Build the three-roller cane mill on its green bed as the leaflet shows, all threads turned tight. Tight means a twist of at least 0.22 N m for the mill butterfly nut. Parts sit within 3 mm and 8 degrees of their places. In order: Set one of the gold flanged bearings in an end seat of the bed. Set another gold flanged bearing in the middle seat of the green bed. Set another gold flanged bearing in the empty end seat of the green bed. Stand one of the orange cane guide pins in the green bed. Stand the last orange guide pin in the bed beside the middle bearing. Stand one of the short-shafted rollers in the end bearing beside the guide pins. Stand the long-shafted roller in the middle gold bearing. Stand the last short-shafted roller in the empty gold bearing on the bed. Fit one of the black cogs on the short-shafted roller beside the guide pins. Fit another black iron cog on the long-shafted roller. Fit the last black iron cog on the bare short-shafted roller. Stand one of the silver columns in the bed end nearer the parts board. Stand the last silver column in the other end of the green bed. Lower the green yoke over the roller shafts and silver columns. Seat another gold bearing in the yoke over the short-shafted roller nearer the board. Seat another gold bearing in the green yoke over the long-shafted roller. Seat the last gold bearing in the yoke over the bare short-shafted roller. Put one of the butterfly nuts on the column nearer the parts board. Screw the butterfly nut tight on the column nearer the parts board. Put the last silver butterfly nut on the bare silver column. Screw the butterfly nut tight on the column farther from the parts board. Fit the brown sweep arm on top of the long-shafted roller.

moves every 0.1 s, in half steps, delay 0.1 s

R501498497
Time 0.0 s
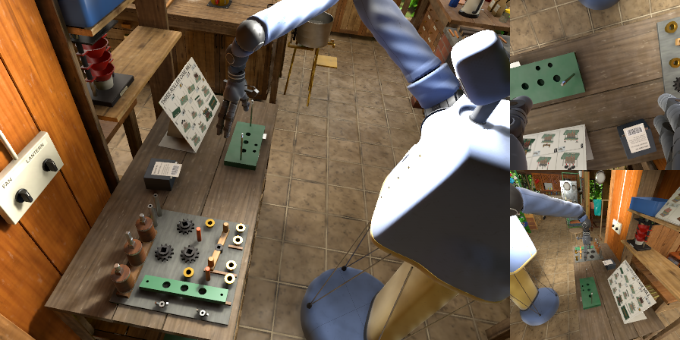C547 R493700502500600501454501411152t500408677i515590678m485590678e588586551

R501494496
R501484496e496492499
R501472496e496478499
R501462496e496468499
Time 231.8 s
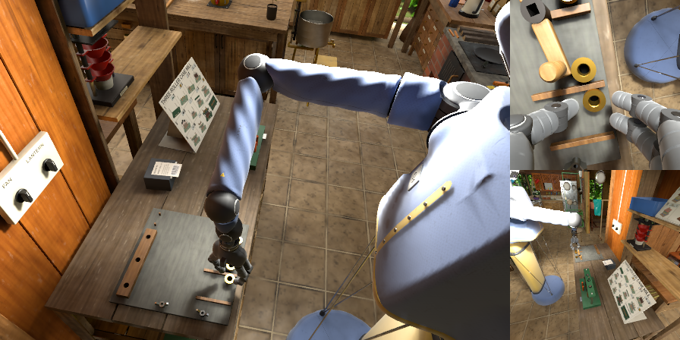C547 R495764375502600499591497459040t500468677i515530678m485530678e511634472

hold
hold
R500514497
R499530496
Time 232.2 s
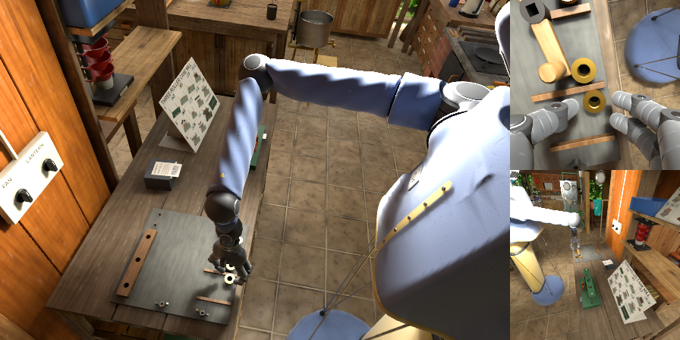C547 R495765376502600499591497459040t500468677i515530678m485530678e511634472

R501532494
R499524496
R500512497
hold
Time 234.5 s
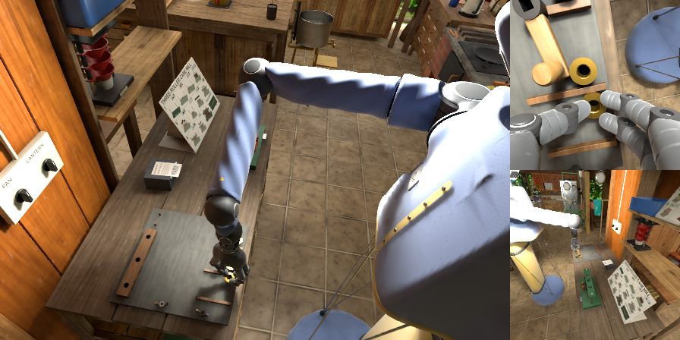C547 R495767376502600499591498459011t500483674i515516676m485516677e511637472

R503424549e522438555
R506432571
R505442587
R505452594
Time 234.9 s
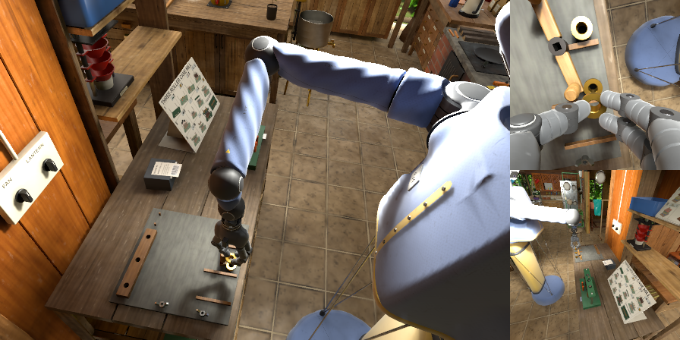C547 R496751391502600499591498459011t500483674i515516676m485516677e518623488

R505462597500500500500e558464586
R506468599e566470586
R506472601e568474579
R507472600e570474575
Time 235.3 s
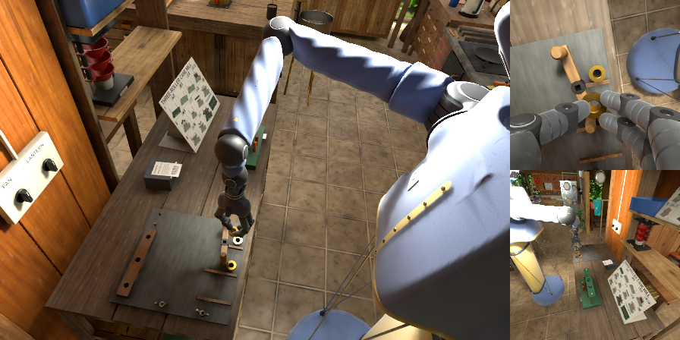C547 R497744410502600498591498459011t500483674i515516676m485516677e528617502

R507472600e572476571
R507472600e576478569
R506474601e579480567
R507474600e577480561
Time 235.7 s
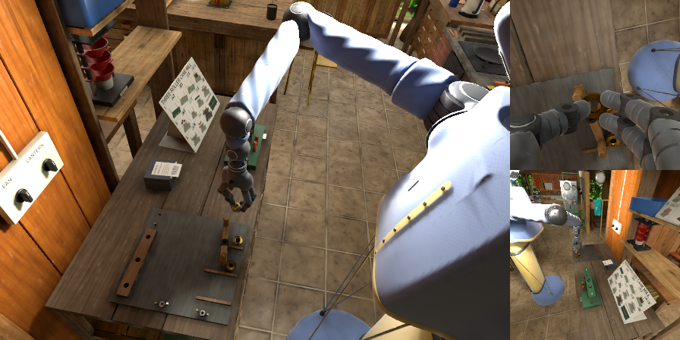C547 R498739433502600498591498459011t500483674i515516676m485516677e544611518

R506470599e576478556
R504470600e580480554
R507474600e578488548
R507472600500500500500e581486545
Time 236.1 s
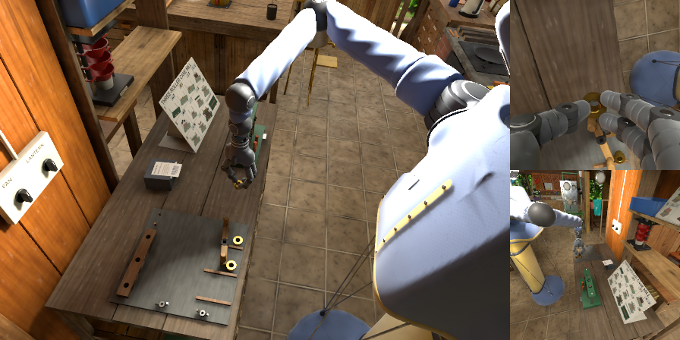C547 R500734456502600498591497459011t500483674i515516676m485516677e562607530

R507472600e577486539
R507472600e574488536
R504468600e568490530
R506472599e562494525
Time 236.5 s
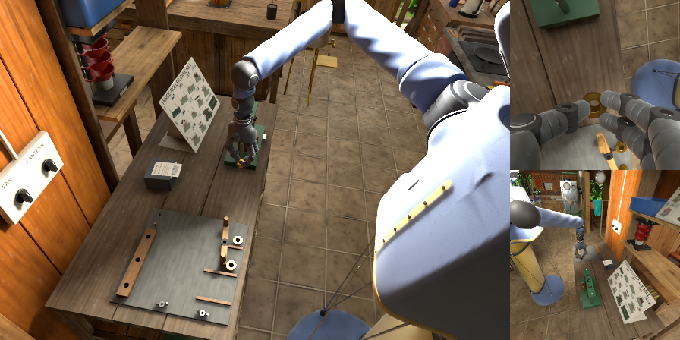C547 R501728478502600497591497459011t500483674i515516676m485516677e579603539

R506472601e561496523
R507474600e559496522
R507472600501500502500e553494516
R506472601e549494514
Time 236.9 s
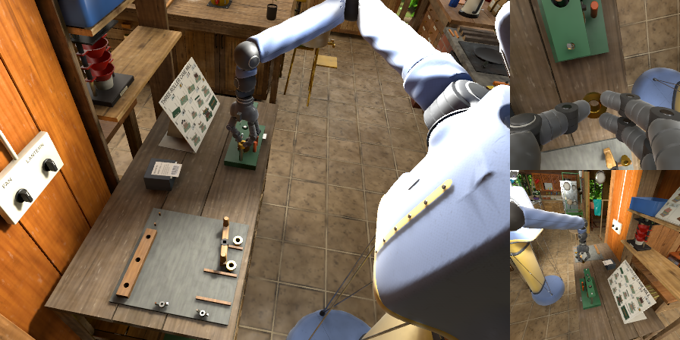C547 R502722501502600497591497459011t500483674i515516676m485516677e593601544

R507472600e542496512
R507476600e536498509
R506488599e527504508
R506500589e522508507
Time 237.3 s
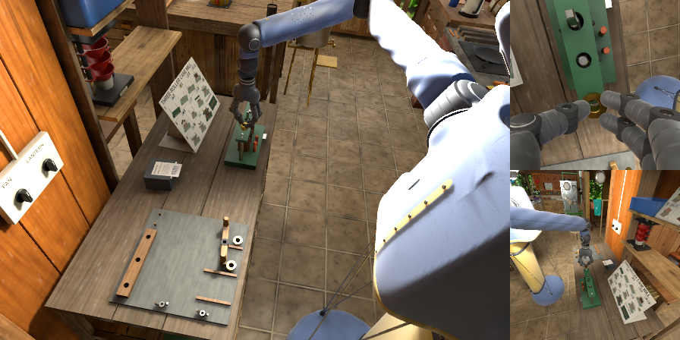C547 R504718524502600497591497459011t500483674i515516676m485516677e603600547

R505520563e504512502
R503534535
R501532512
R502524499
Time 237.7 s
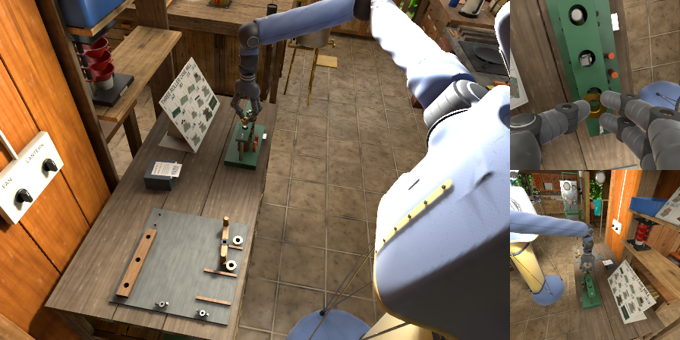C547 R504724537502600497591497459011t500483674i515516676m485516677e605603548

R504512495
R502500496
hold
hold
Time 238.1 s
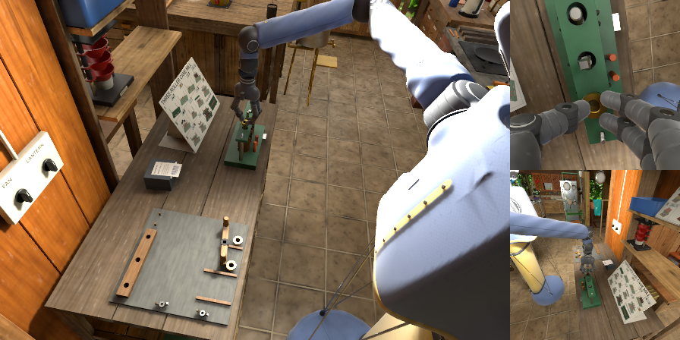C547 R504726537502600497591497459011t500483674i515516676m485516677e605604548

hold
hold
R501496494
hold
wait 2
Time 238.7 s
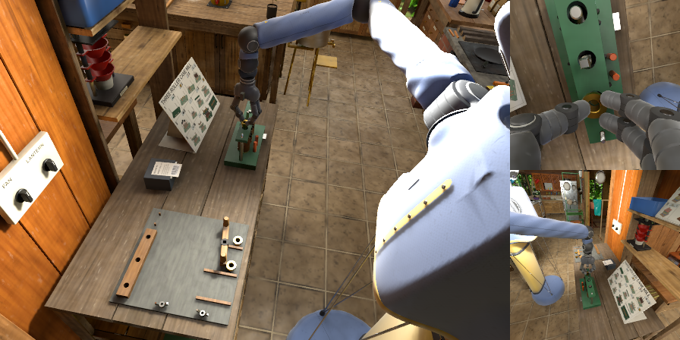C547 R504726536502600497591497459011t500483674i515516676m485516677e605604548

R502496496503500500500
R504498492505500504500
R504502492506500505500
R504506495
R503508498
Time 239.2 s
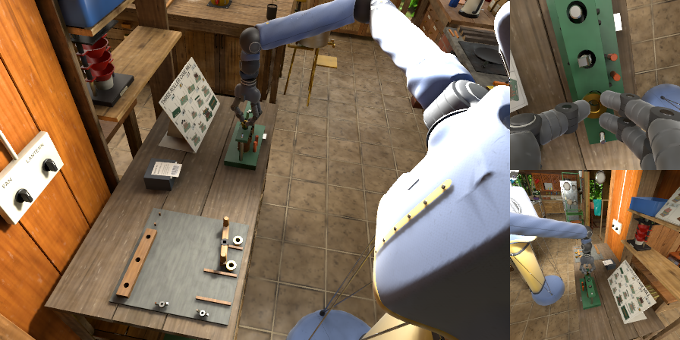C547 R504727536500600500591500459011t500483674i515516676m485516677e606604549

R503508498
R502508496
R502506496
R500504497
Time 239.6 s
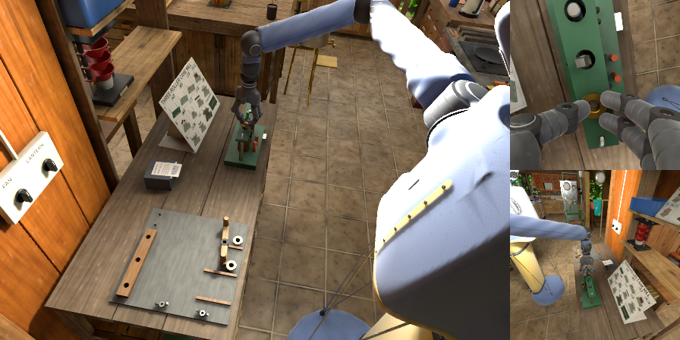C547 R505730536499600501591501459011t500483674i515516676m485516677e606605549

hold
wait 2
Rt500512495i500492497m500490496
Rt500502499i500500499m500499499
Rt500491502i500510502m500509501
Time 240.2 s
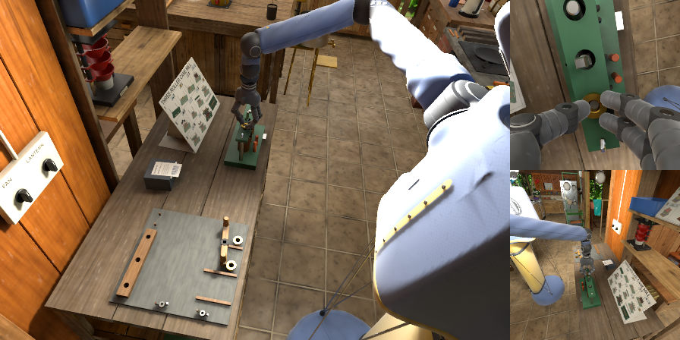C547 R505731536499600501591501459011t500483674i515516676m485516677e606606549

Rt500487502i500513502m500512501
Ri500512502m500512502
Ri500506501m500506501
Ri500502500
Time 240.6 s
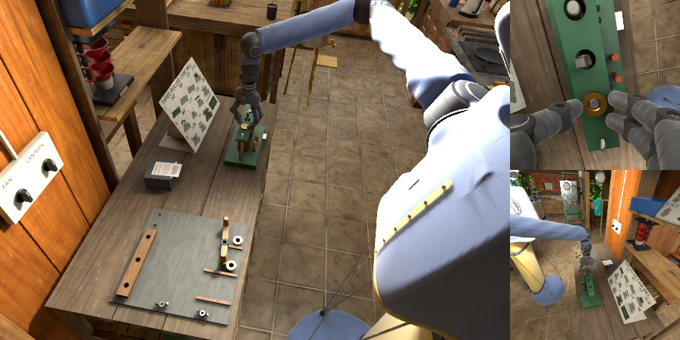C547 R505730536499600501591501459035t500471676i515528678m485528678e606605549

hold
R502488496
R502474496
R501470477502498499500
R498478442500492497500e482490496
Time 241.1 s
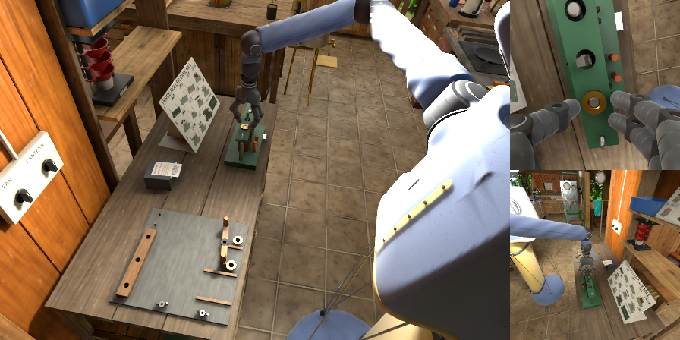C547 R505727535499600501591501459037t500470676i515529678m485529678e606604549

R495492410499488498500e467494491
R494504394500486500500e464498491
R495510389500484500500t500498500i500502500m500502500e455504488
R496512390499484498500e452506487
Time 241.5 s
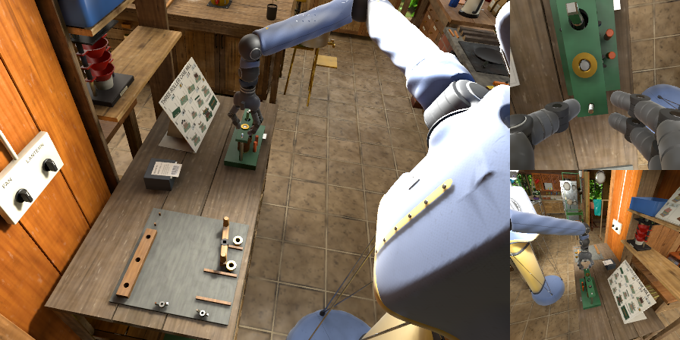C547 R504727519500600501594501466037t500470676i515529678m485529678e601603547

R496512390499484498500e448506485
R496512390500484500500e442504480
R496512390499484498500e442504480
R496512387497484500500e439508477
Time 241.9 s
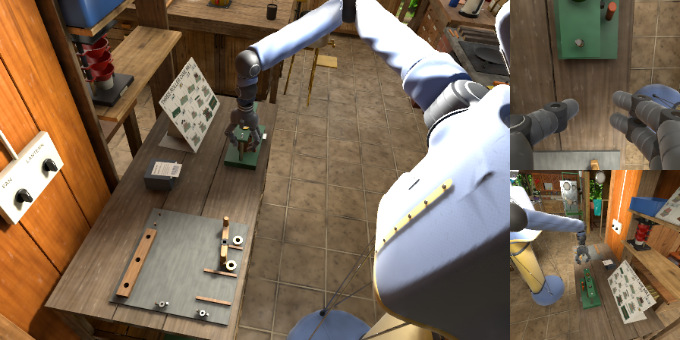C547 R502730496500600502597500478040t500468676i515531678m485530678e589603543

R496514387497484500500e433508471
R496512390499486498500
R494512391500486500500
R496514390500484500500
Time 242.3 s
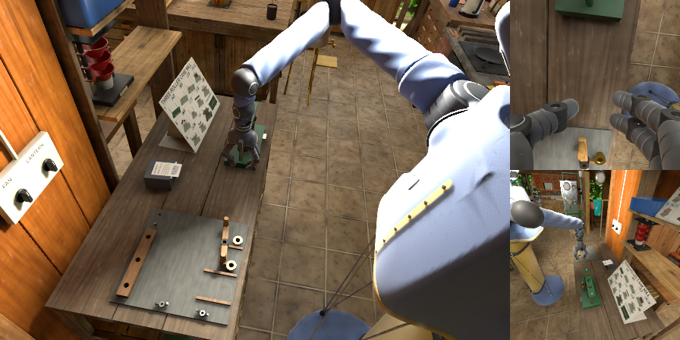C547 R501733472501600501599499489040t500468676i515531678m485531678e573604537

R495512389497484500500e428510458
R497512389497484500500e428508453
R496512390500484500500e424514448
R496512390500484500500e424514444
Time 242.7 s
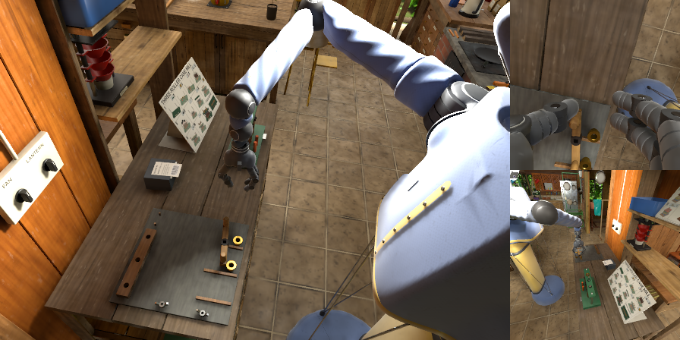C547 R499737448501600501600499501040t500468676i515531678m485531678e556606526

R496514390499484498500
R496512390497484500500
R495514389498484501500
R496516390500486500500e428522423
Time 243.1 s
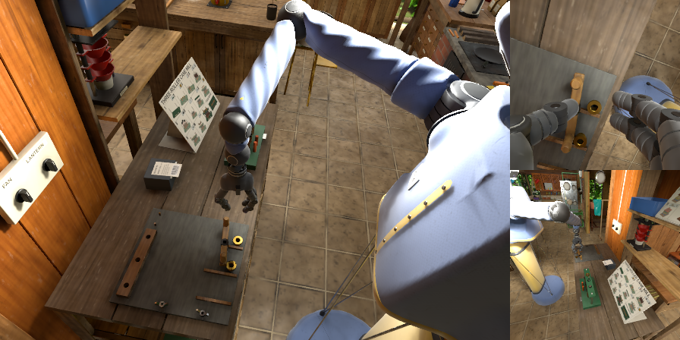C547 R498741422501600501599499515040t500468676i515531678m485531678e534610508

R497522392499486498500e432520421
R495528393497484500500
R495540403498484501500
R499558415500484500500
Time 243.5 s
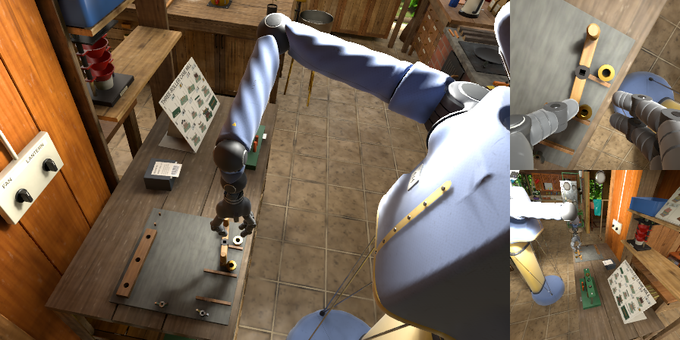C547 R496745401502600501597498525040t500468676i515531678m485531678e522614494

R498560438498488501500
R500560466498490501500
R502550486e493534483
R502536496e498522494
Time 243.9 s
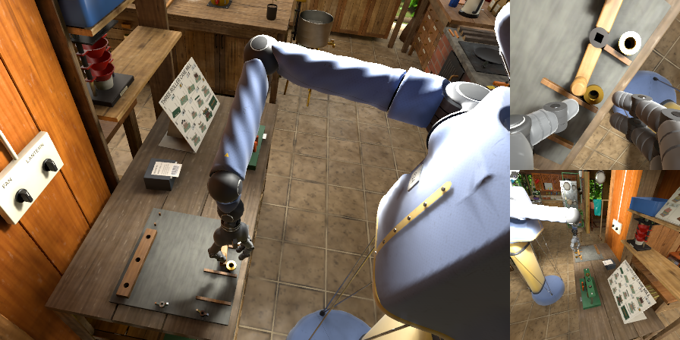C547 R496759388503600501594497534040t500468676i515531678m485531678e514625481

R502520496e502516503
Re503512505
hold
hold
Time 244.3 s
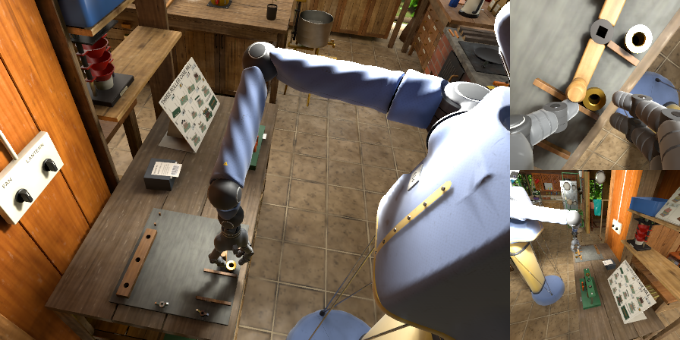C547 R496764387502600500594498535040t500468676i515531678m485531678e514628480

hold
hold
R502498499
hold
R502498499
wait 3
R499516498
R499534498
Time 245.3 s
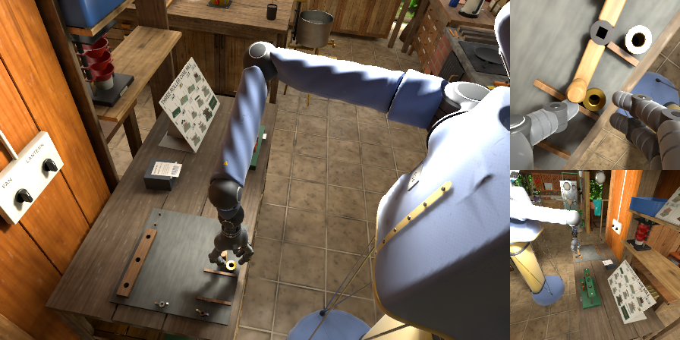C547 R496764388502600500594498535040t500468676i515531678m485531678e514628480

R500536497500498500500
R500526497
R500512497501500502500
hold
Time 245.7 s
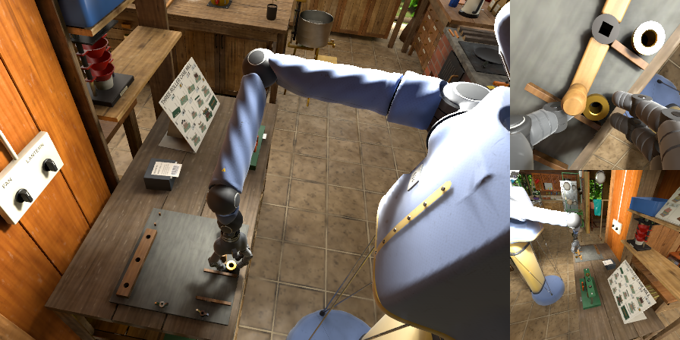C547 R495772388502600500593498536040t500468676i515531678m485531678e514633479

hold
Rt500503500i500496500m500495500
Rt500504500i500495500
Rt500504500i500495500m500495500
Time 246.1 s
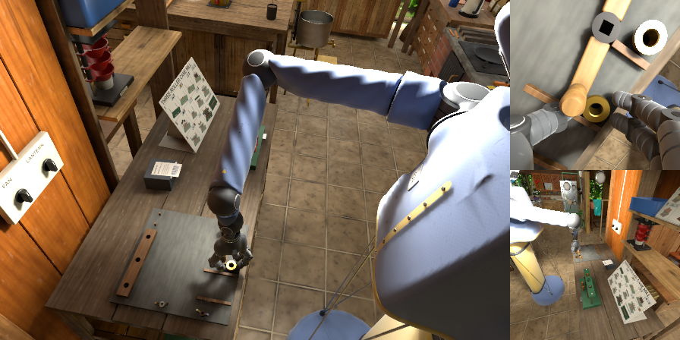C547 R495772388502600501594498535039t500468676i515530678m485530678e514634479

Rt500504500i500495500m500495500
R502498499t500504500i500495500m500495500
Rt500504500i500495500m500500499
Rt500499500i500495500m500500499
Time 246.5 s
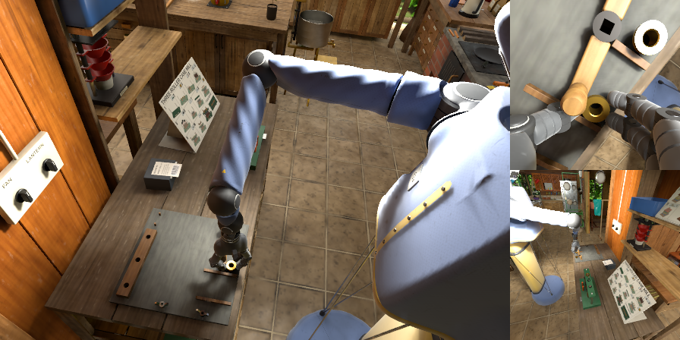C547 R495772388502600501594498535029t500473677i515523678m485524679e514633479

Rt500503499i500498499m500496499
Rt500511496i500493497m500489497
Rt500513496i500493497m500489497
Rt500515495i500492497m500488497
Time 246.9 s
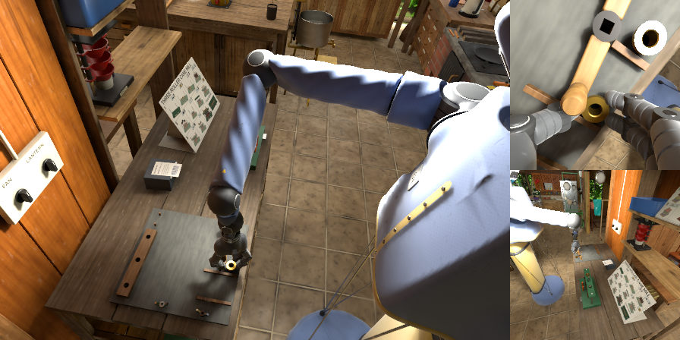C547 R495772388502600501594498535027t500473676i515521678m485524678e514634479

Ri500491497m500487496
hold
hold
R500482497
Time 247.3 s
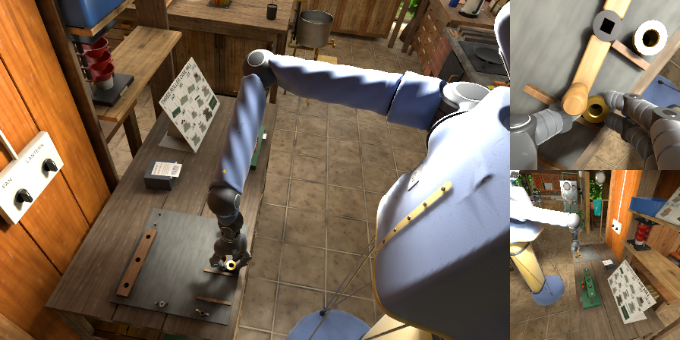C547 R495772388502600501594498535025t500474676i515520677m485523678e514634479

R500464497
R502438499
R502420506e507444520
R505420535499502498500t500516494i500490496m500486495e522438541
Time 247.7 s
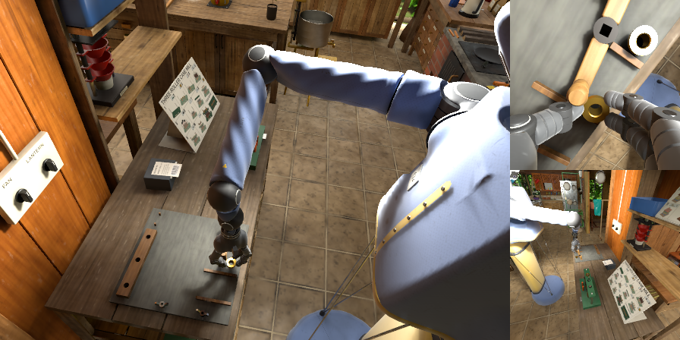C547 R495765388501600501594499535025t500474676i515520677m485523678e514629480

R507432569499504498500t500518493i500488496m500484495
R506448591499506498500t500520492i500487495m500482494
R507460600500506500500
R508468602502506499500
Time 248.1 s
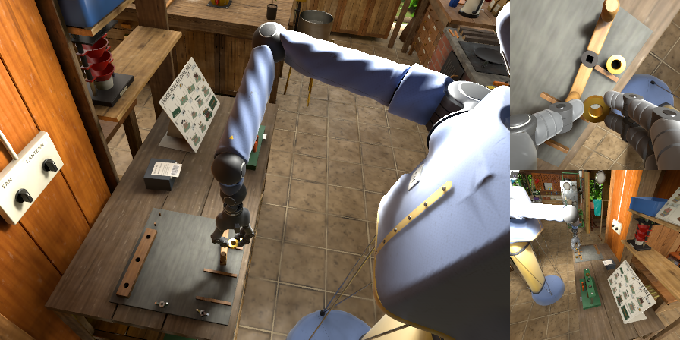C547 R496750401501600500594499533024t500475676i515520677m485523678e522617494

R507470603502504499500e569468581
R507470600500504500500e574468577
R507470600500504500500
R508470602502504499500
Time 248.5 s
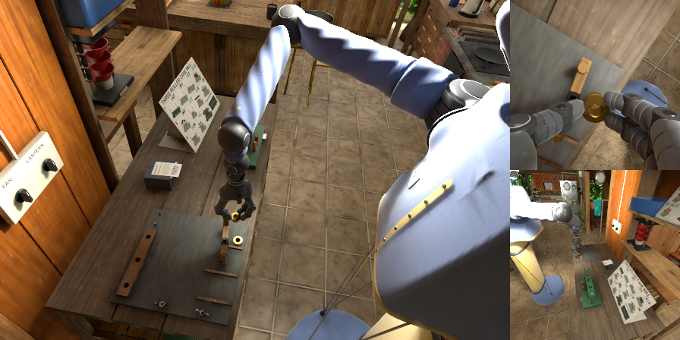C547 R498744424501600499596499529024t500475676i515520677m485523678e537610511

R508468605502506499500
R507472603e583480562
R508472602500504500500e584480556
R507470600500506500500e578482548
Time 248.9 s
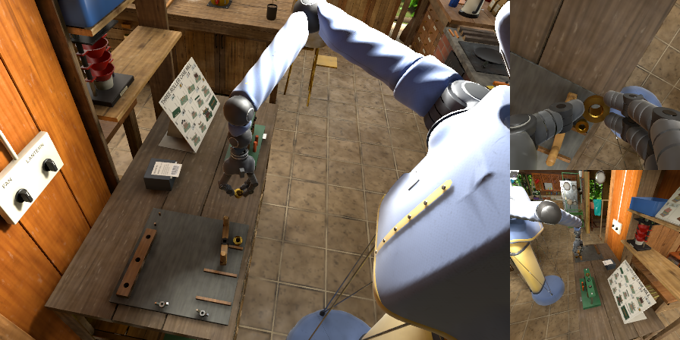C547 R499738447502600499597499526024t500475676i515520677m485523678e555605526

R507468603502506499500e576484544
R508470602502504499500e575488540
R508472602500504500500e578490538
R507470600500506500500e571490531
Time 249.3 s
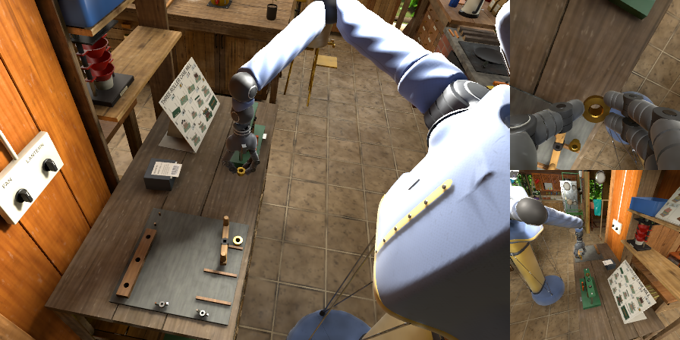C547 R501732470502600499597498522024t500475676i515520677m485523678e573601536

R508470602
R507470600502504499500
R507470603502506499500
R506468601e554494518
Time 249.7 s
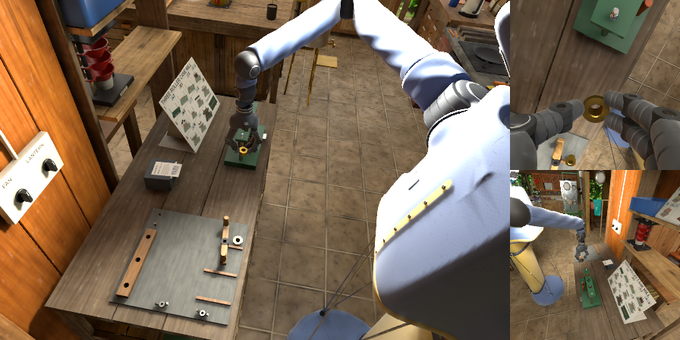C547 R503726493502600498598498519024t500475676i515520677m485523678e588599543

R507470600500504500500e549492514
R508470602502506499500e546496514
R508468602503506500500e539494509
R508470602
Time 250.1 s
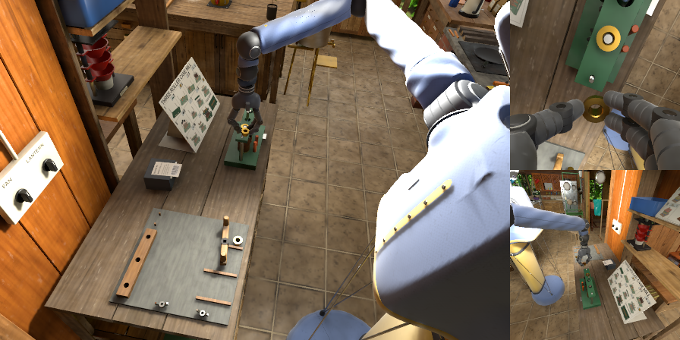C547 R504720516503600497599498515024t500475676i515520677m485523678e600598546

R507470603502504499500
R507472600502506499500
R506476591
R506490574503504500500e503498500
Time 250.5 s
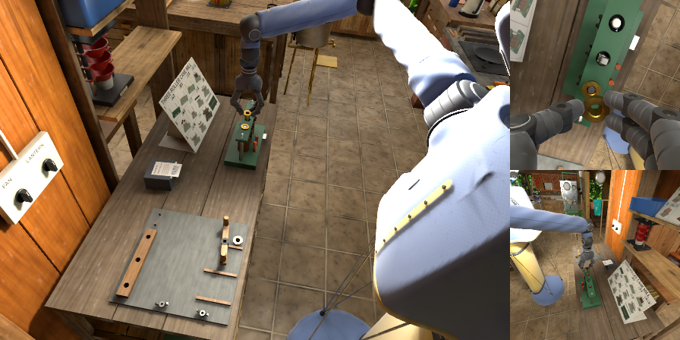C547 R506715539503600497599498512024t500475676i515520677m485523678e607597548

R505504553
R503514525
R502518503
R499510496
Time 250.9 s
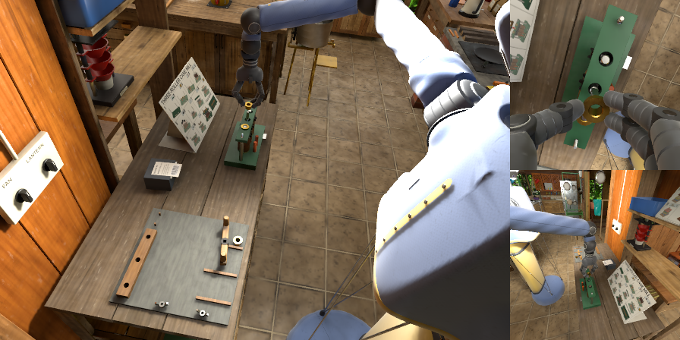C547 R507716552503600497599498510024t500475676i515520677m485523678e609597548

hold
R502496496
hold
hold
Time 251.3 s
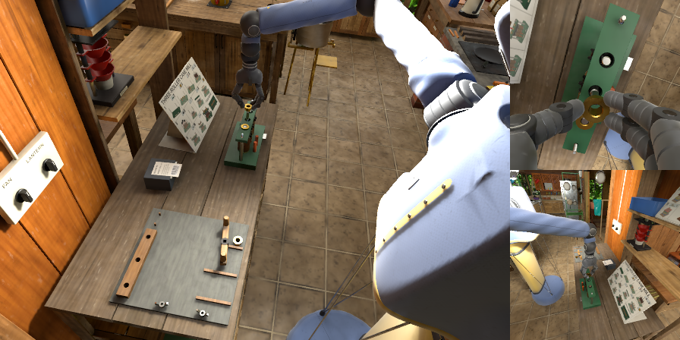C547 R507718552503600498599498510024t500475676i515520677m485523678e608598548

hold
hold
R501494494
hold
hold
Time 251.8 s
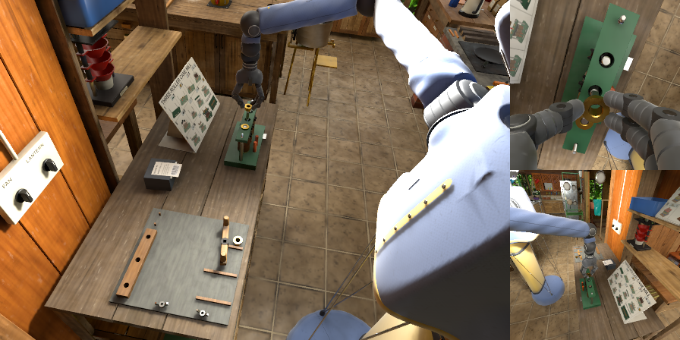C547 R506717551503600498599498510024t500475676i515520677m485523678e608598548

hold
R502498499499500498500
R502502499495500496500
R503506498495500496500
R503508498
